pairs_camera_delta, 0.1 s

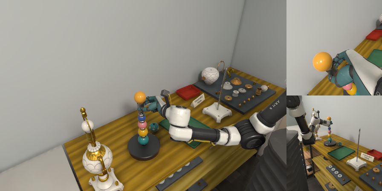R -8 51 898, -87 22 43, 26 -54 80, 26, tips 15 26 124, 24 66 125, 6 67 125, -10 43 56, -22 42 51. Base. Camera 855, -6 -81 -58

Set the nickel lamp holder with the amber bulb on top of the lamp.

position x=+0 y=+3 z=-1 rotation rx=+0.5 ry=+13.7 rz=+9.2 grip=-15 thumb thumb_x=+2 thumb_y=+30 thumb_z=-11 index index_x=-2 index_y=-14 index_z=-4 middle middle_x=-1 middle_y=-16 middle_z=-7 ring ring_x=+0 ring_y=+0 ring_z=+0 little little_x=+0 little_y=+0 little_z=+0 | base forward=+0 left=+0 turn_left=+0.0
